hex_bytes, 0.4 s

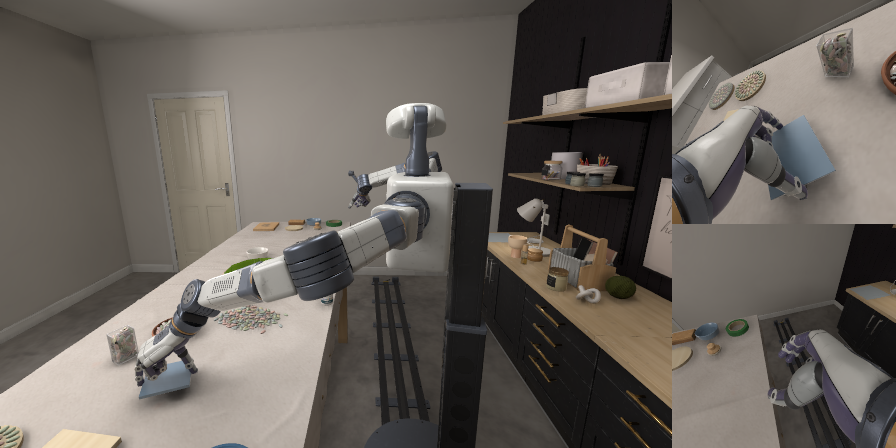R 92 327 1765, -51 77 39, 61 1 79, 51, tips 15 14 125, 24 79 126, 7 80 125, -10 40 66, -21 39 60. L -408 505 636, -6 99 10, 94 2 34, 69, tips 15 15 122, 15 -95 125, 6 -45 63, -10 -42 56, -22 -42 51. Base. Camera 543, -1 24 97, 100 2 0

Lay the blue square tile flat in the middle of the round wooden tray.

80080080080080080077C80080080080080080080080080080080080080080080080E7FE7A0800800800709800800800800800800800800800800800800800800800800800800
